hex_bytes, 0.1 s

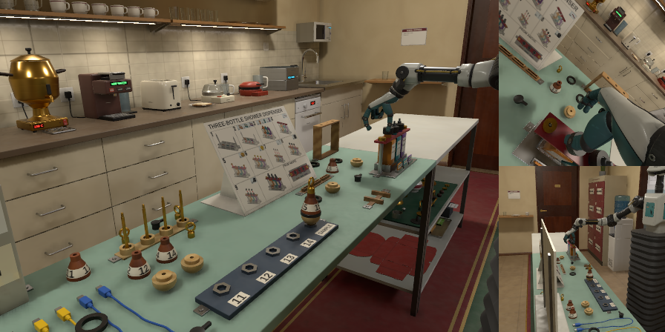R 480 286 1387, 0 100 0, -85 0 53, 56, tips 23 7 124, 24 77 125, 6 78 125, -10 40 66, -22 39 59. Base. Camera 459, -1 29 96, 100 3 0

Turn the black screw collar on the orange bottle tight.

7AB8167FE8008008008B38018247FF800800800800800800800800800800800800800800800
